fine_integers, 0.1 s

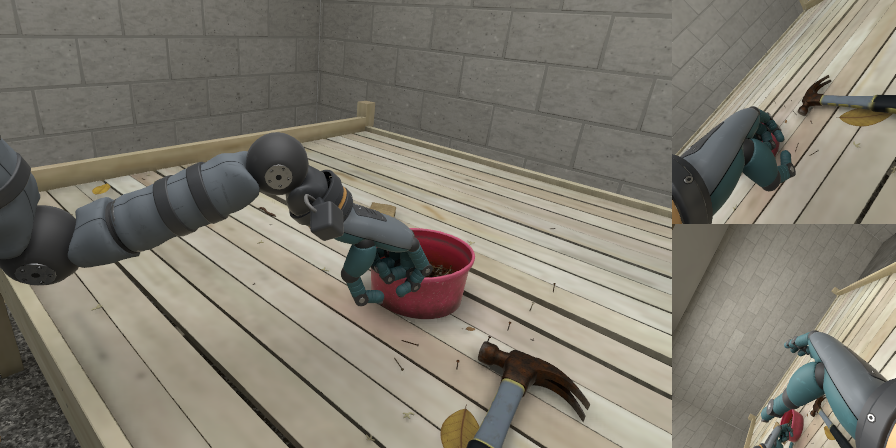R 532 -70 827, -6 98 17, 100 5 5, 96, tips 15 -12 123, 21 106 124, 4 106 125, -13 107 122, -28 104 102. L 466 365 538, 16 3 -99, -93 -33 -16, 6, tips 18 -32 106, 18 -63 108, 6 -43 74, -10 -40 66, -21 -39 59. Camera 395 -113 858, 0 91 -42, 100 2 5
53210,-7020,82653,-10181,-11390,-12847,9600,1492,-1201,12307,2112,10562,12425,393,10631,12533,-1256,10666,12163,-2815,10435,10224,46625,36477,53843,-24594,17444,-1693,648,1762,-3164,10631,1778,-6274,10751,614,-4349,7435,-1002,-3982,6625,-2098,-3932,5922

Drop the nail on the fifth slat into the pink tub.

53188,-7022,82653,-10170,-11396,-12862,9600,1492,-1200,12307,2112,10562,12425,393,10631,12533,-1256,10666,12164,-2815,10434,10224,47618,35784,51473,-25368,17940,-1124,672,1790,-3098,10614,1782,-6218,10713,603,-4361,7427,-1013,-3966,6584,-2057,-3906,5872
